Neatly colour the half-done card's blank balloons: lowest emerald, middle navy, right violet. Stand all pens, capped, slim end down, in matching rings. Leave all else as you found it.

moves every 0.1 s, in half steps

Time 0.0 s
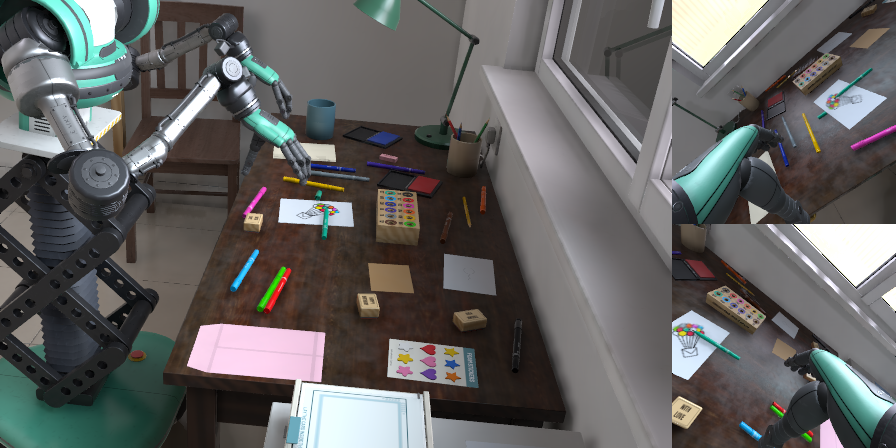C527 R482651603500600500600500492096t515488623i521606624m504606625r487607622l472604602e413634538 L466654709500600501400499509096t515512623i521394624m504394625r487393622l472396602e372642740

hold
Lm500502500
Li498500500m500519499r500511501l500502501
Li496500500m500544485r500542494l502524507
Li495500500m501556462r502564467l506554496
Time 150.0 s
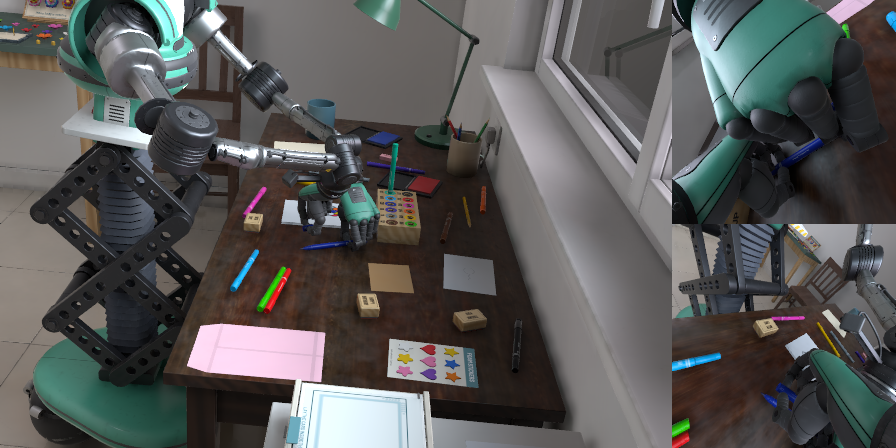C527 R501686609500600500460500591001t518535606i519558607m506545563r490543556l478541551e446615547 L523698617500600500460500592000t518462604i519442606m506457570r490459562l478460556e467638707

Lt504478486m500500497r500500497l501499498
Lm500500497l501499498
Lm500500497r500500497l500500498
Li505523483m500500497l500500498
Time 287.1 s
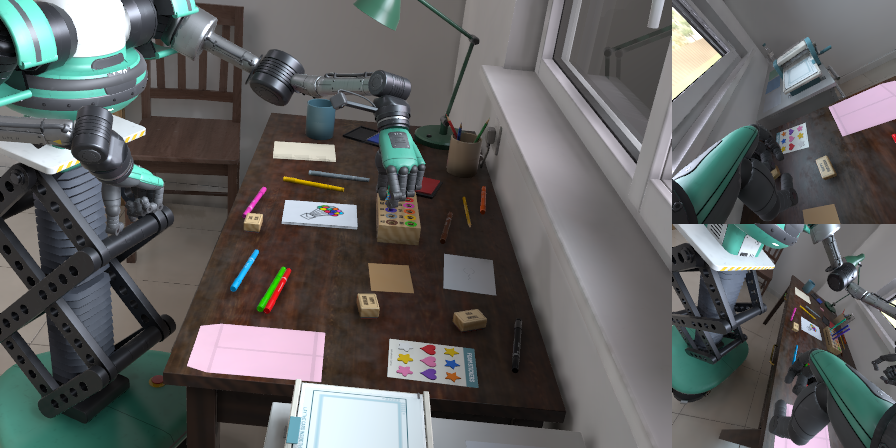C527 R426647524500600500530500595014t518526607i517567608m507543574r490540566l478539559e339593498 L534647562497600491478508597010t518470607i517435608m506457574r490460566l479460559e479617652

B500493466
B500497482
hold
hold
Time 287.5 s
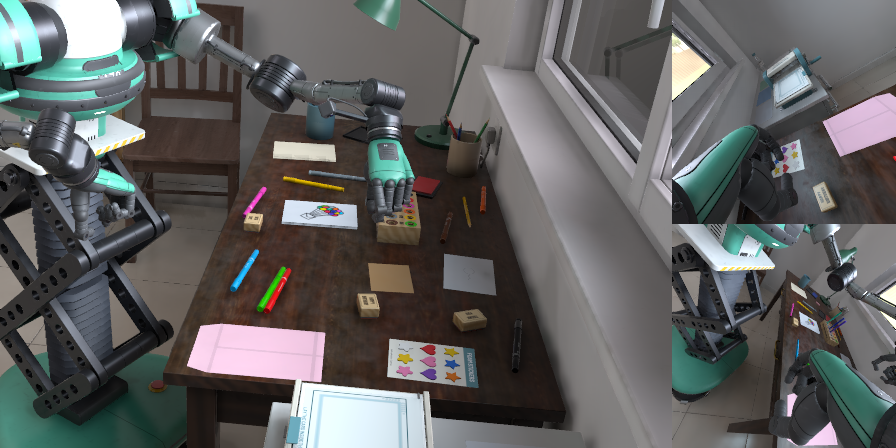C527 R419647520500600500536500593014t518526607i517567608m507543574r490540566l478539559e330593499 L529647551496600491484508598010t518470607i517435608m506457574r490460566l479460559e480617643

hold
hold
hold
hold
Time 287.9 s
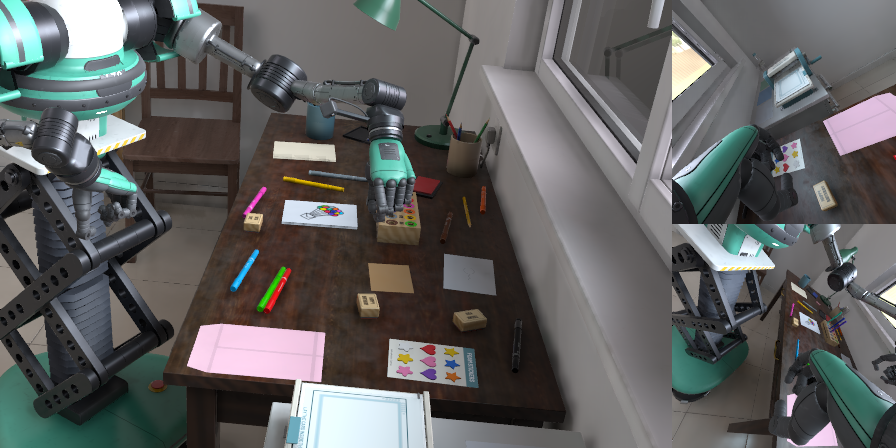C527 R419647520500600500536500593014t518526607i517567608m507543574r490540566l478539559e331594499 L529647551496600491484508598010t518470607i517435608m506457574r490460566l479460559e480617644

hold
hold
B501501500
B507504500
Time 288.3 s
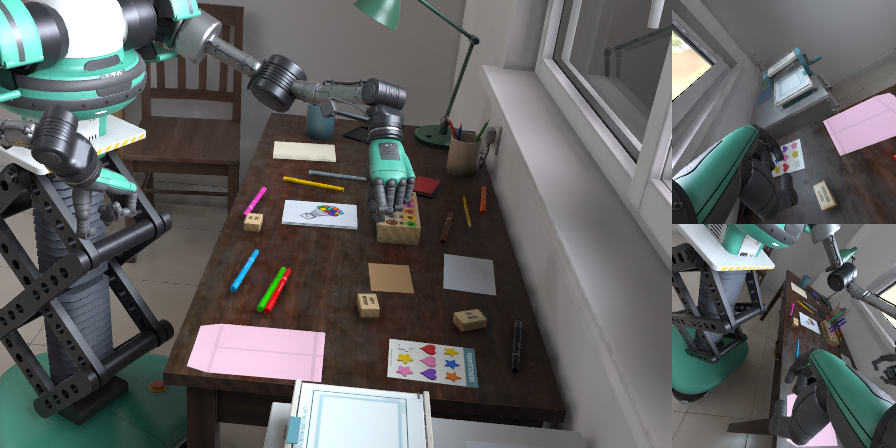C527 R419647520500600500536500593014t518526607i517567608m507543574r490540566l478539559e331594499 L529647551496600491484508598010t518470607i517435608m506457574r490460566l479460559e480617644

B516510500
B524514500
B525515500
B521512500
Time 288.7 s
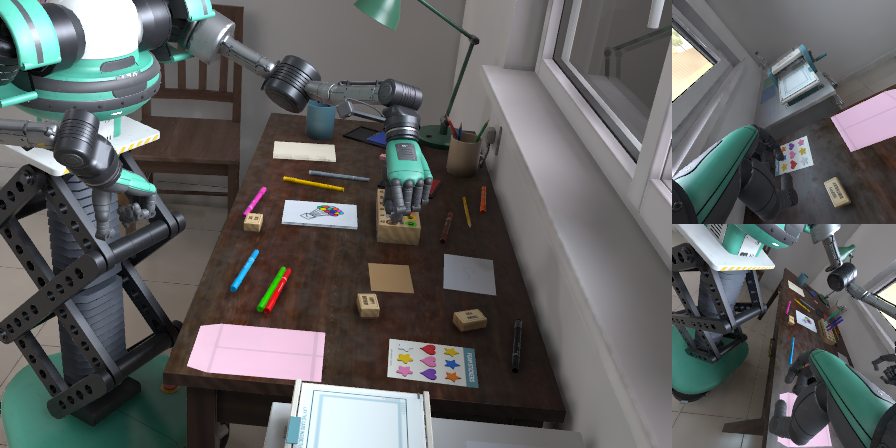C527 R429647520500600500536500593014t518526607i517567608m507543574r490540566l478539559e340593499 L539648551496600491484508598010t518470607i517435608m506457574r490460566l479460559e489617644

hold
hold
hold
hold
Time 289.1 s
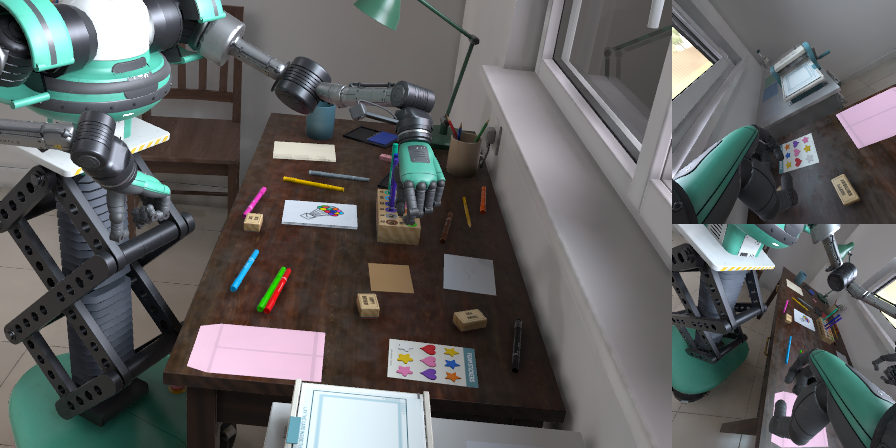C527 R432647520500600500536500593014t518526607i517567608m507543574r490540566l478539559e343594499 L542648551496600491484508598010t518470607i517435608m506457574r490460566l479460559e492617643

hold
hold
hold
hold
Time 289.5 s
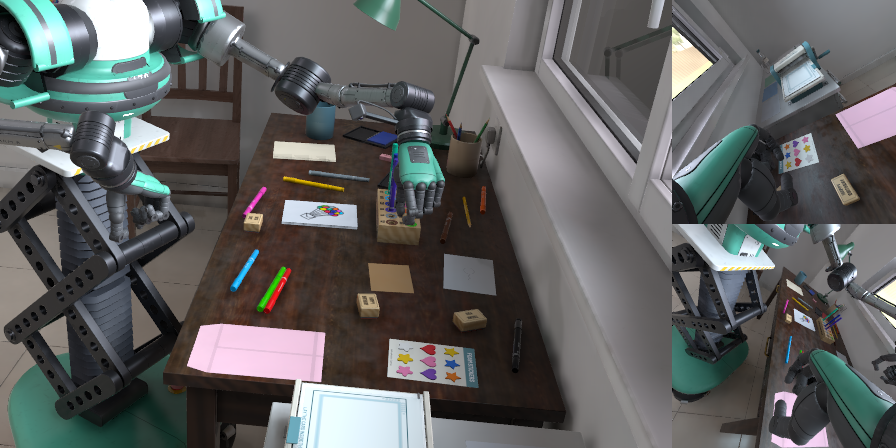C527 R432647520500600500536500593014t518526607i517567608m507543574r490540566l478539559e343594499 L542648551496600491484508598010t518470607i517435608m506457574r490460566l479460559e492617643

hold
hold
hold
L513510515501494502500t499503500i500498500
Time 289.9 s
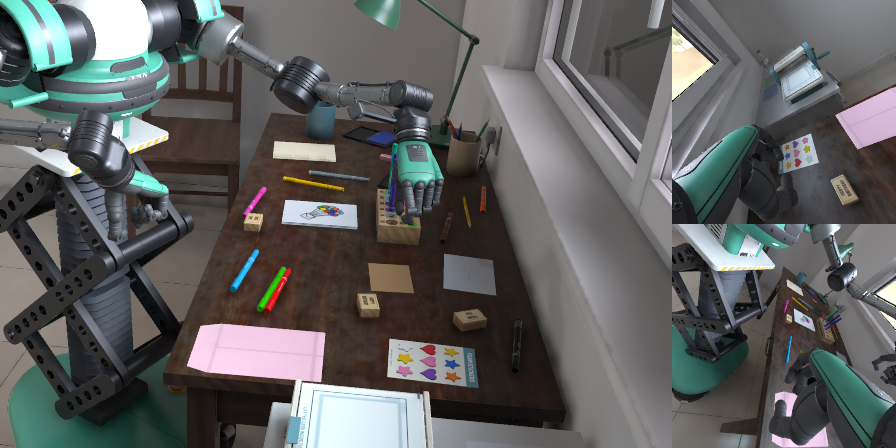C527 R431647520500600500536500593014t518526607i517567608m507543574r490540566l478539559e343594499 L541647551496600491484508598010t518470607i517435608m506457574r490460566l479460559e492617643

L527520535503486505500
L542532559505476507500
L552536576505470507500
L557540587506470508500
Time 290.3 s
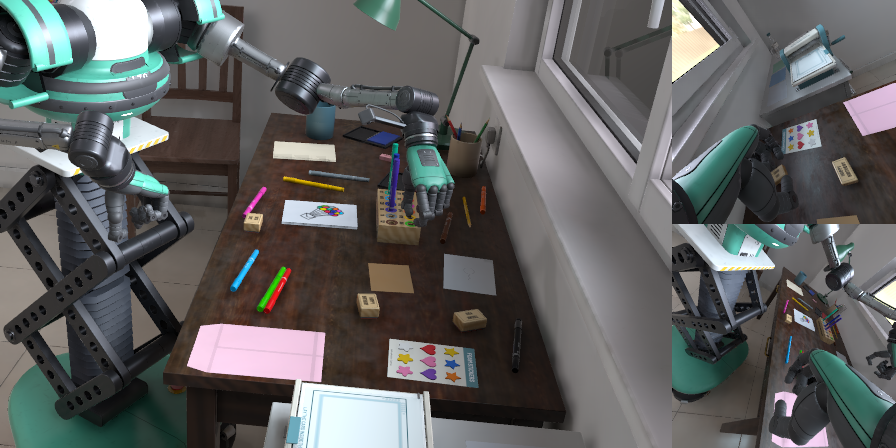C527 R431647520500600500536500593014t518526607i517567608m507543574r490540566l478539559e343594499 L547652559494600493472505596013t517473607i517433608m506457574r490460566l479460559e492619650

L557536590506470508500
L551536592506472508500
L549532593506472505500
L549532596506472505500
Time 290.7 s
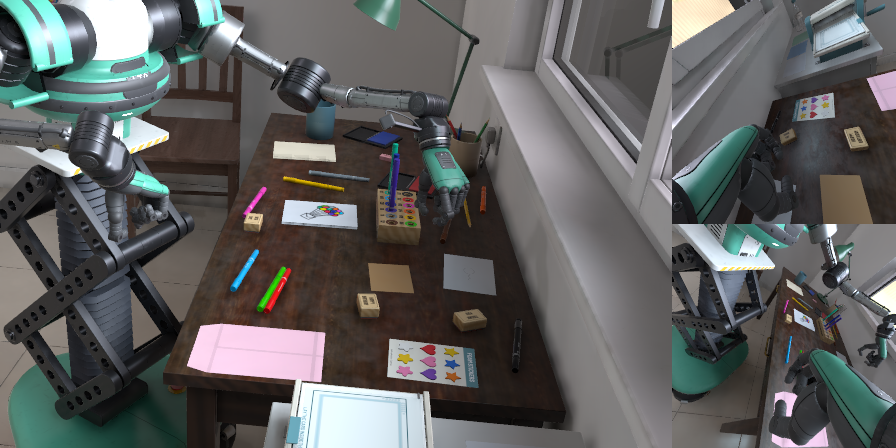C527 R431647520500600500536500593014t518526607i517567608m507543574r490540566l478539559e343594499 L559660580489599495451499587013t517473607i517433608m506457574r490460566l479460559e493621659

L547530597505472504500
L545530598505472504500
L543530597507474503500
L541530599508472504500e499494540
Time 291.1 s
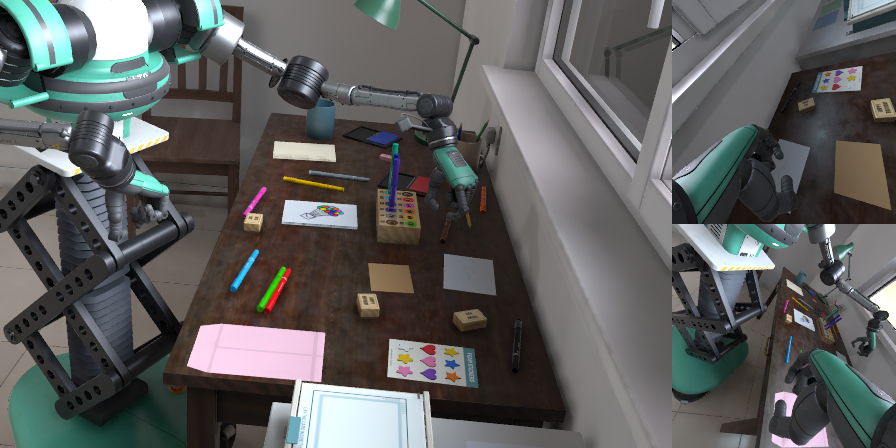C527 R431647520500600500536500593014t518526607i517567608m507543574r490540566l478539559e343594499 L567666598487599497437494577013t517473607i517433608m506457574r490460566l479460559e492622668

L539530600508472504500e499492540
L538528601507470503500
L535530600507470503500
L531530598508468501500
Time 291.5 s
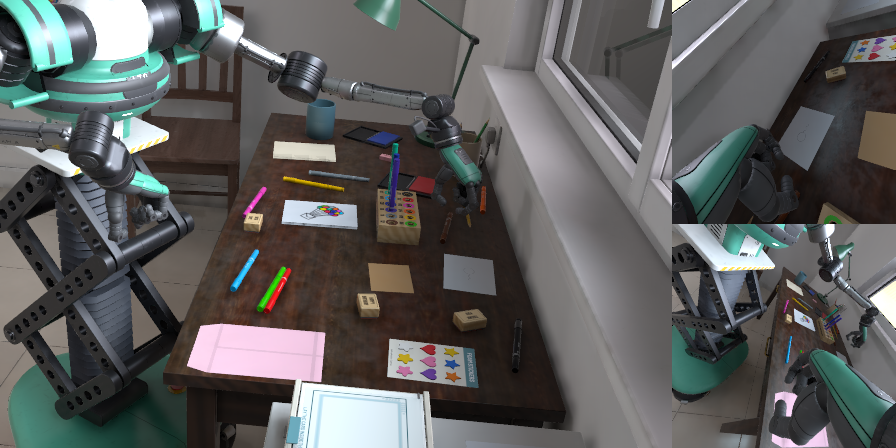C527 R431647520500600500536500593014t518526607i517567608m507543574r490540566l478539559e343594499 L576673621485599499421488560013t517473607i517433608m506457574r490460566l479460559e491621676

L527534599510466500500
L517534589510464497500
L509536577510462497500
L500534554509466499500
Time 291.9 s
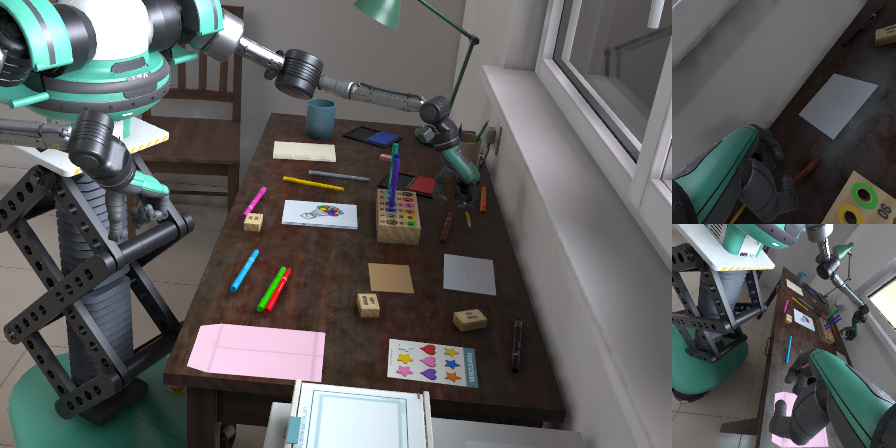C527 R431647520500600500536500593014t518526607i517567608m507543574r490540566l478539559e343594499 L579680640485599502408485537013t517473607i517433608m506457574r490460566l479460559e489622683

L493530535509472499500
L493528515506484498500
L496524505
L500514500
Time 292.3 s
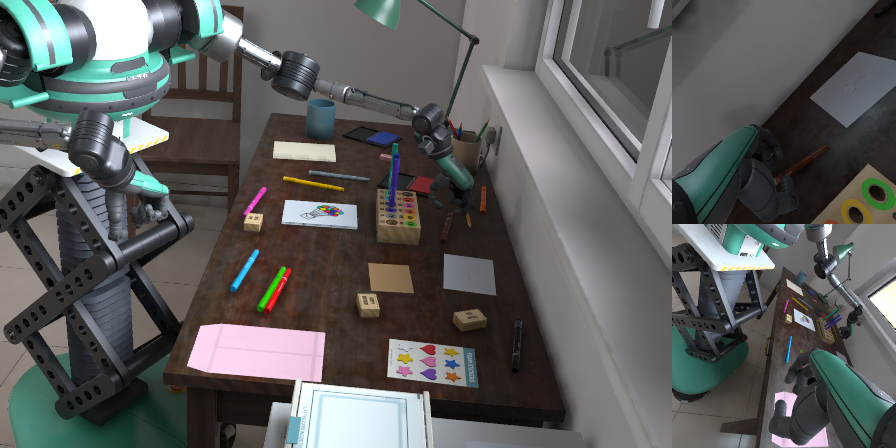C527 R431647520500600500536500593014t518526607i517567608m507543574r490540566l478539559e343594499 L578686644485599504404484524013t517473607i517433608m506457574r490460566l479460559e487624685

hold
hold
hold
L503508500t500498499i500502499
L504518502500498500500t501495498i501505498m500500498r500500498l500500499
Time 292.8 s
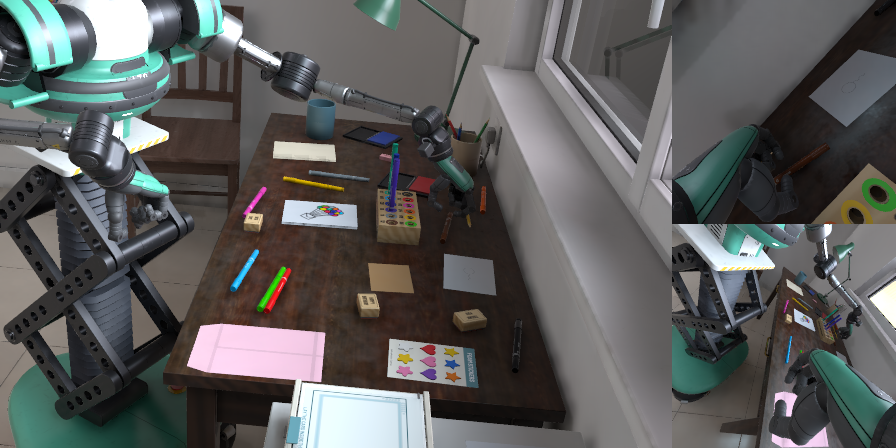C527 R431647520500600500536500593014t518526607i517567608m507543574r490540566l478539559e343594499 L578687644485599504404484525013t517473607i517433608m506457574r490460566l479460559e487624684

L504528502t500498499i500502499m500499500r499500500l500501500
L504532502i500500501m500500501r500500501
L503530500t500502501r500500501
L503526500
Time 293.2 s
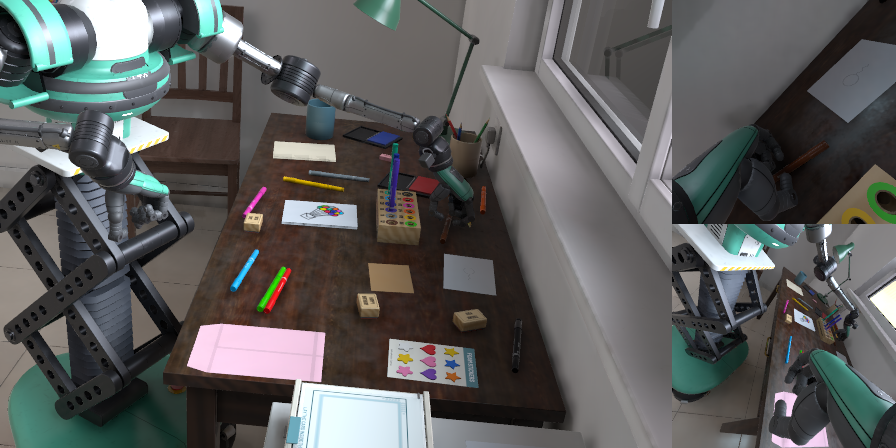C527 R431647520500600500536500593014t518526607i517567608m507543574r490540566l478539559e343594499 L579693645485599504404484524010t517471606i518435608m506457574r490460566l478461559e487626681

L503518500
L500514500
hold
hold
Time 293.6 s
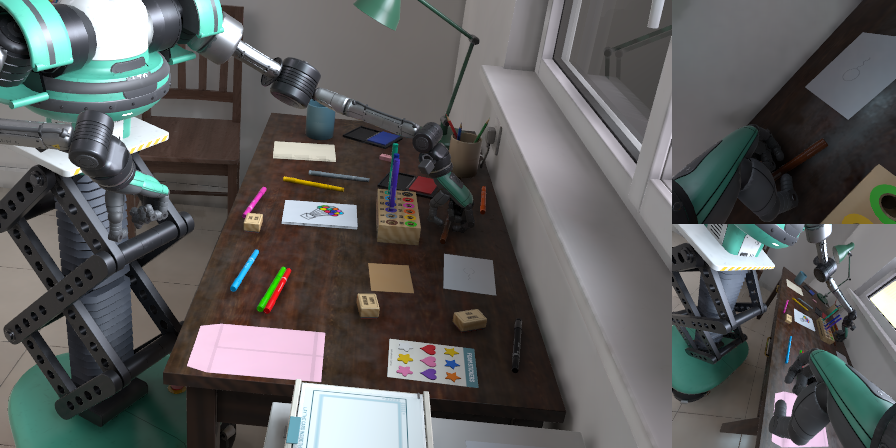C527 R431647520500600500536500593014t518526607i517567608m507543574r490540566l478539559e343594499 L579696645485599504404484523011t517472606i518435608m506457574r490460566l478461559e487626679

L500500500
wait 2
L500500500
hold
L500502500
L500502500t500497500i500503500
Lt500495500i500505500
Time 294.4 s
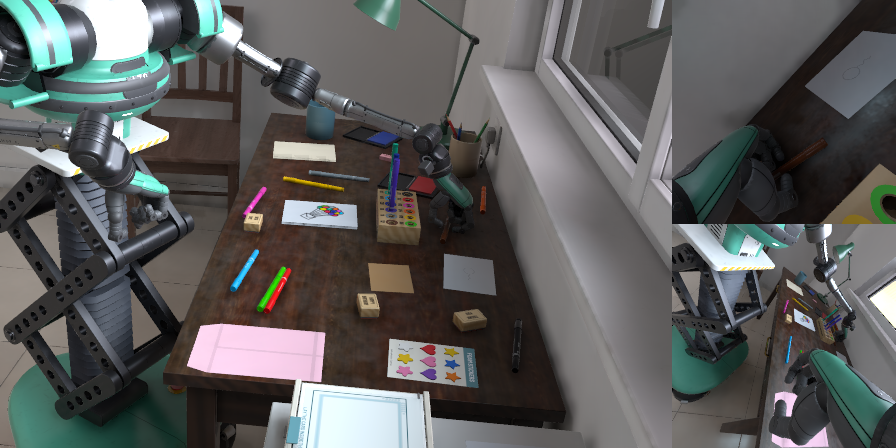C527 R431647520500600500536500593014t518526607i517567608m507543574r490540566l478539559e343594499 L579697645485599504404484523009t517471606i518436608m506457574r490460566l478461559e487627679

Li500506500
Li501506500
Lt500498500i501506500
Li501506499
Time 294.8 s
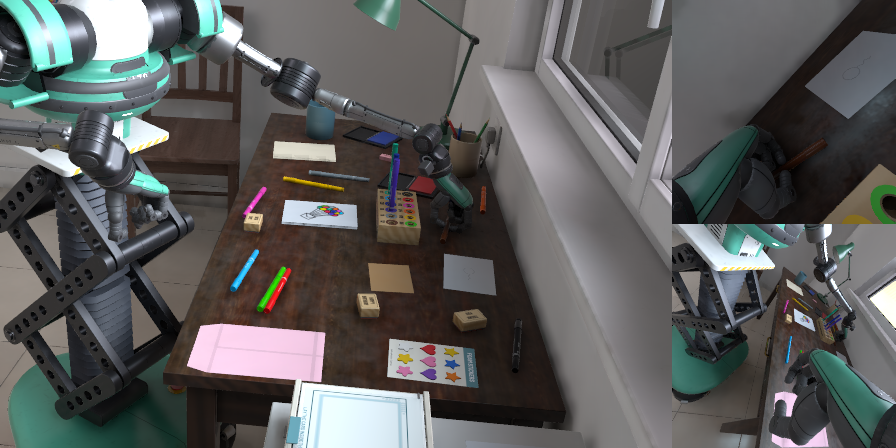C527 R431647520500600500536500593014t518526607i517567608m507543574r490540566l478539559e343594499 L579697645485599504404484523002t517466607i519443609m506457574r490460566l478461559e487627679

Lt500498500i501506499
Lt500500499i500502499
L498502501t501496497i501504497m500500498r500500498l501499499
Lt501492495i501507495m500500497r500500497l501499497
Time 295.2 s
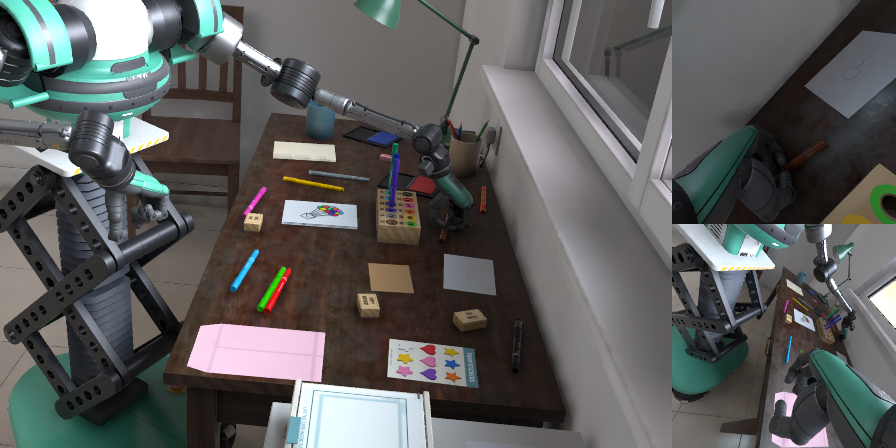C527 R431647520500600500536500593014t518526607i517567608m507543574r490540566l478539559e343594499 L579697645485599504404484523001t518466606i519444608m506457573r490460565l479461559e487627679

L500502500i501508495m500500497
L500502500t501491496i502510495m500500497r500500497
Lm500500497r500500497l501500498
Lm500500497l501500498
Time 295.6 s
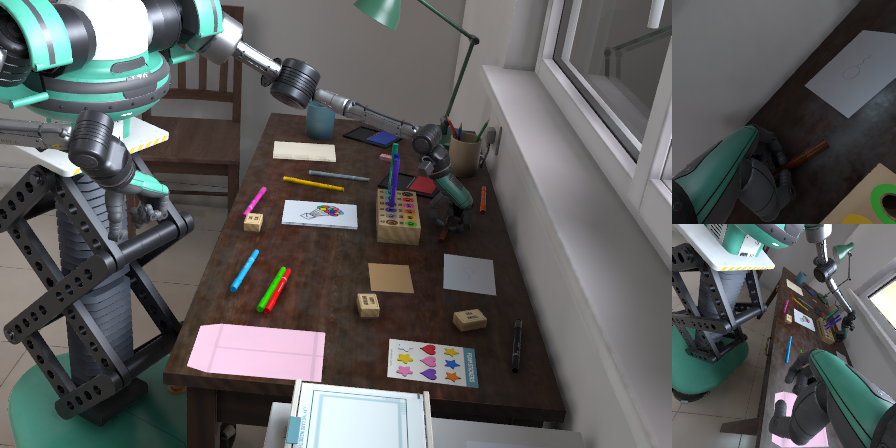C527 R431647520500600500536500593014t518526607i517567608m507543574r490540566l478539559e343594499 L579697645485599504404484523000t518466606i521445608m506457570r490460561l479460556e487627679

L500504500m500500497r500500497l500500498
Lm500500497l500500498
L499502498
Lm500500497r500499497l500499498
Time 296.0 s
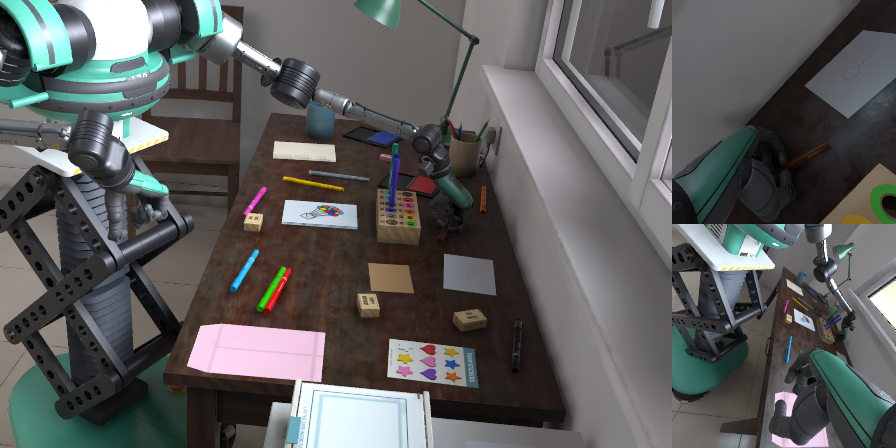C527 R431647520500600500536500593014t518526607i517567608m507543574r490540566l478539559e343594499 L579697645485599504404484523000t518466606i521445608m506457566r490460559l479460553e487627679

hold
hold
L500490500t501491495m500499498r500499499l500499499
L500478500
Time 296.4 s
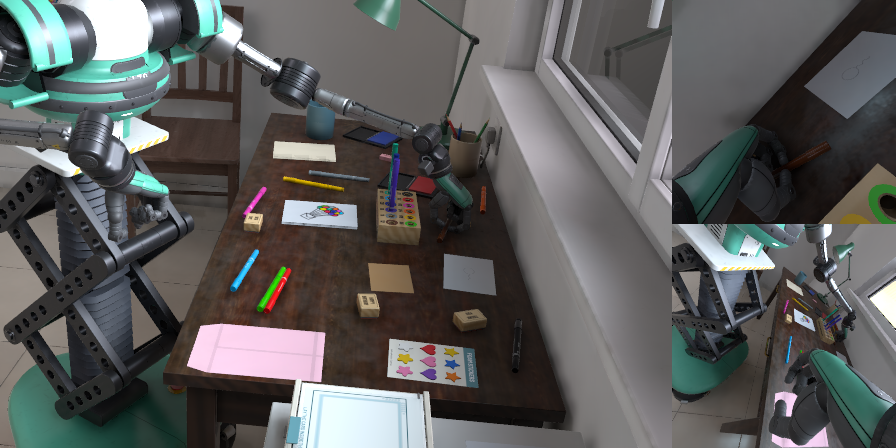C527 R431647520500600500536500593014t518526607i517567608m507543574r490540566l478539559e343594499 L579696645485599504404484523000t518466606i521445608m506456564r490459557l478459552e487627679

L501458502
L498446501m500499499r499499499
L499434496503500500500
L496430488506502501500
